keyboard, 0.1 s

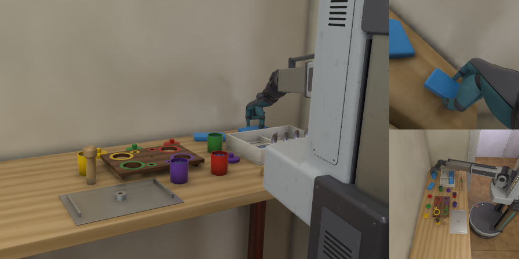R 239 429 1652, -2 100 3, -56 -4 83, 28, tips 15 12 123, 15 77 123, 7 32 77, -8 29 70, -16 30 61. Base. Camera 464, 0 26 97, 100 -2 0

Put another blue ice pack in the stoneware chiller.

> d8 r14 s12 x15 middle 0 0 -1 ring 0 0 -1 little 0 0 -1
